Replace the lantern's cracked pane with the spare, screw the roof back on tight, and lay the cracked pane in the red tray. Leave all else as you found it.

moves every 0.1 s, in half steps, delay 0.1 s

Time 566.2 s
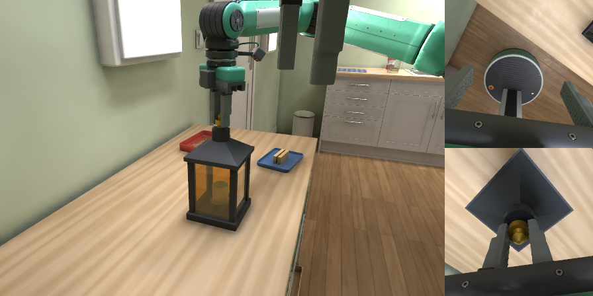C522 R499554408500600500549500413023e566493473 L521517328500600499494501600110e568474249

R503502500502606501500
R503502500500606500500e497490492
R503502500500608500500
R503502500502608501500e496486489
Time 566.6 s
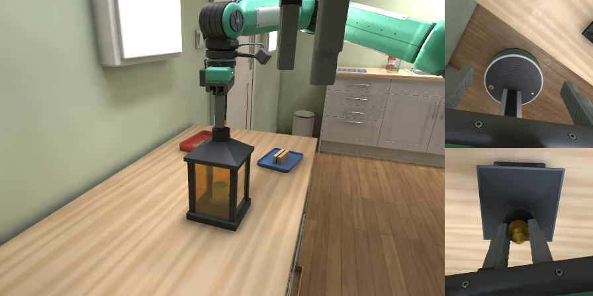C522 R499555408500600500475500403023e566491472 L521517328500600499494501600110e568474249

R503502500502608501500
R503502500500608500500e496486489
R503502500500608500500
R503502500502608501500
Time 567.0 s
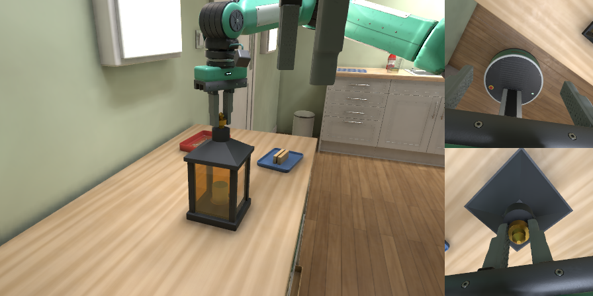C522 R499555408500600500414500449023e566488471 L521517328500600499493501600110e568474249

R503502500502604501500e496484486
R501502498500586500500
R501502498500562500500
R503502500502534501500
